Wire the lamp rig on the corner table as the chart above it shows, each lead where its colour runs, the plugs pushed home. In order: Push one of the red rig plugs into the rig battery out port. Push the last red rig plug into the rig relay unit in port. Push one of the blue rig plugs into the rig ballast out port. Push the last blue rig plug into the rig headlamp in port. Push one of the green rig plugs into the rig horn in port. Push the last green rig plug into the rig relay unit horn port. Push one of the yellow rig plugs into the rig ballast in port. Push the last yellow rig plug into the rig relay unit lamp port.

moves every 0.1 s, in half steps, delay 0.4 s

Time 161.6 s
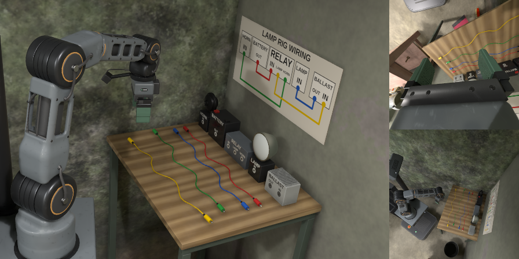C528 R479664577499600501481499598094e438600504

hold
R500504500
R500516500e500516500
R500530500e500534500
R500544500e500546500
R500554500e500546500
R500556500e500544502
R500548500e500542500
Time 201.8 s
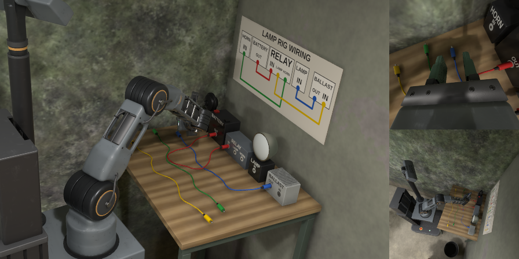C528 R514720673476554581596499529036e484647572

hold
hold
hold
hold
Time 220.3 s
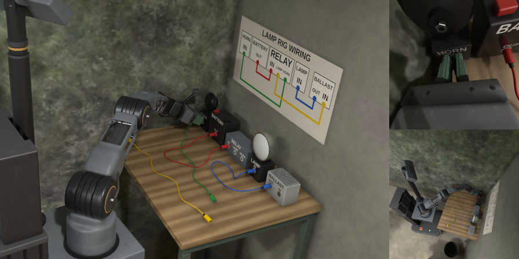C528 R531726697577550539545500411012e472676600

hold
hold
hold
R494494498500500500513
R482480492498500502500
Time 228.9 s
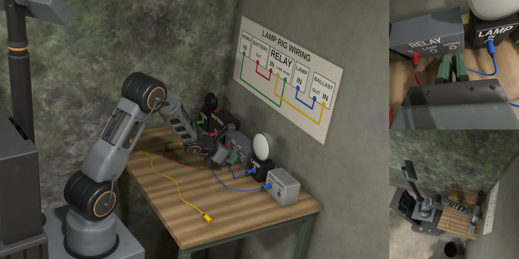C528 R560726628577550539545500410012e482641564

R506500504
R514500508
R516500508
R512500506
R510500506
R512500506
R512500504
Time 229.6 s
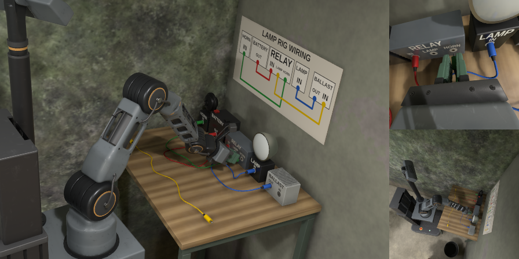C528 R562726629577550539544500410012e483642564

R514498504
R516498506500500498500
R518498508
R522498510
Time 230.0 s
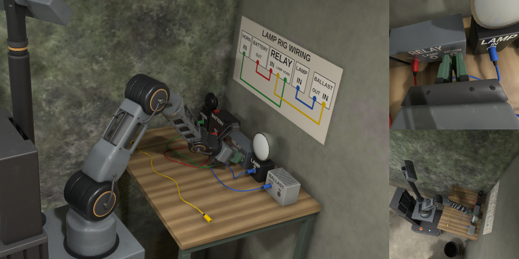C528 R564726630577551539545500411012e484643565

R524498510
R524498510
hold
hold
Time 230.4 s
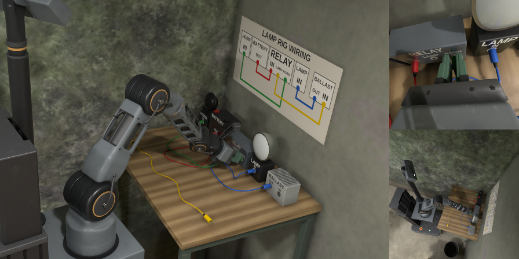C528 R564726631577552538545500411012e485643565

R506498502
R498498498
R496498498
hold
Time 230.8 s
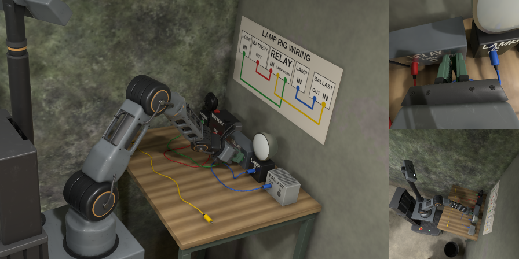C528 R565726631576552539545500411012e485644566

hold
R500500500500500500500
hold
hold
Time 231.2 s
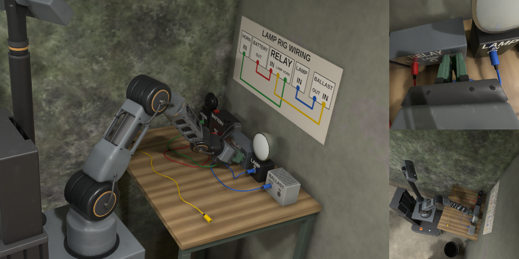C528 R565726631577550539545500411012e485643566

hold
R498500498500500500511
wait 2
R500498500
hold
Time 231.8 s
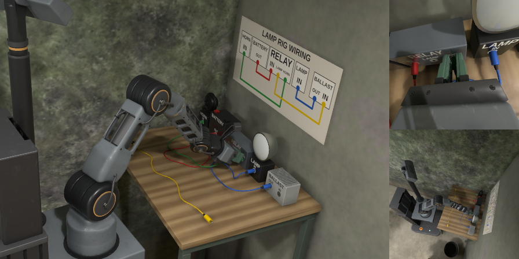C528 R565726631577550539545500411012e485644566

hold
R494494496500500500512
R482480490502500498500
R466466478504504498500
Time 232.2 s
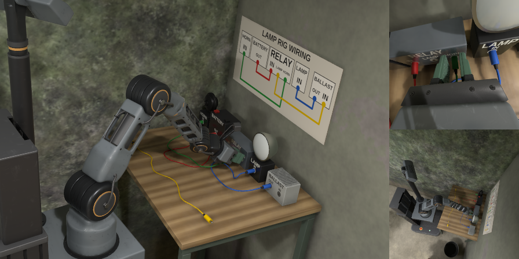C528 R565726631577550539545500411023e485643566

R452456458508512498500
R445458433512524500500
R443472407512536502500
R445488391510546504500
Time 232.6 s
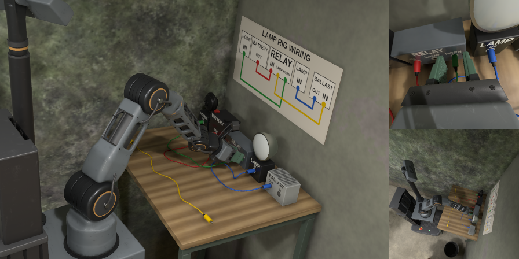C528 R563723630578549539545500411035e484642564

R449498388510552504500
R453504390508556502500
R457506394506558502500
R459504398504560502500
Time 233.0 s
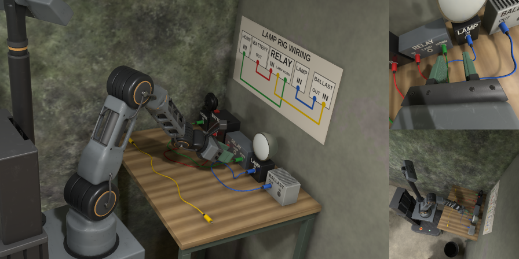C528 R552716614584547527527508404035e473634555

R461504402502560502500
R463504406500558504500
R465504406500558504500
R469506406498558504500
